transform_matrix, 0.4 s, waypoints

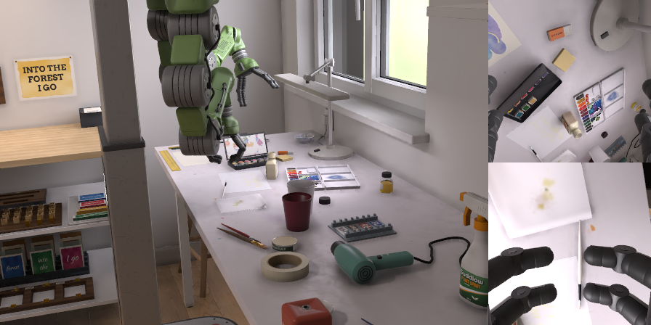R 197 47 117, 0 -1 -100, -95 31 0, 24, tips 18 -20 131, 18 19 130, -18 19 130, -18 -20 130. L 447 511 238, 30 -40 -87, 75 -47 48, 126, tips 18 74 147, 18 -74 147, -18 -74 147, -18 74 147. Base. Camera -217 -1787 649, 24 93 -27, 96 -26 -5
right matrix: -0.313 -0.950 0.001 0.197 -0.950 0.313 -0.005 0.047 0.004 -0.003 -1.000 0.117; gripper: 0.024; thumb: 0.018 -0.020 0.131; index: 0.018 0.019 0.130; middle: -0.018 0.019 0.130; ring: -0.018 -0.020 0.130
left matrix: 0.593 0.746 0.302 0.447 0.790 -0.466 -0.400 0.511 -0.158 0.475 -0.866 0.238; gripper: 0.126; thumb: 0.018 0.074 0.147; index: 0.018 -0.074 0.147; middle: -0.018 -0.074 0.147; ring: -0.018 0.074 0.147
base: 0.000 0.000 0.000

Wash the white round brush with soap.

right matrix: -0.311 -0.950 -0.004 0.198 -0.950 0.311 0.002 0.103 0.000 0.004 -1.000 0.030; thumb: 0.018 -0.021 0.130; ring: -0.018 -0.019 0.130
left matrix: 0.593 0.747 0.302 0.448 0.790 -0.465 -0.400 0.512 -0.158 0.475 -0.865 0.237
